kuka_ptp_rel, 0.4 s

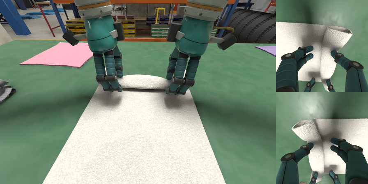R joints 94 51 -95 107 -90 60 78, 421 -92 861, 1 12 -99, -100 6 0, 45, tips 0 -32 145, 12 31 146, -12 31 146. L joints 84 44 -79 101 -96 73 70, 431 58 862, -1 -12 -99, 100 -8 0, 46, tips 0 32 145, 12 -31 147, -12 -31 146. Torso joints 479. Base. Head 0 43. Camera 191 0 1038, 73 0 -68, 0 -100 0

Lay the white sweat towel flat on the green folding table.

R: PTP_REL {A1 0.61, A2 0.61, A3 0.37, A4 1.11, A5 0.38, A6 0.54, A7 0.53}
R: GRIP(55.9)
R: SET_thumb({thumb_x 0.0, thumb_y -6.5, thumb_z 0.0})
R: SET_index({index_x 0.0, index_y 6.4, index_z 0.1})
R: SET_middle({middle_x 0.0, middle_y 6.4, middle_z 0.1})
L: PTP_REL {A1 0.59, A2 0.56, A3 0.45, A4 1.23, A5 0.54, A6 0.64, A7 0.76}
L: GRIP(55.8)
L: SET_thumb({thumb_x 0.0, thumb_y 5.3, thumb_z -0.1})
L: SET_index({index_x 0.0, index_y -5.7, index_z -0.1})
L: SET_middle({middle_x 0.0, middle_y -5.6, middle_z 0.0})
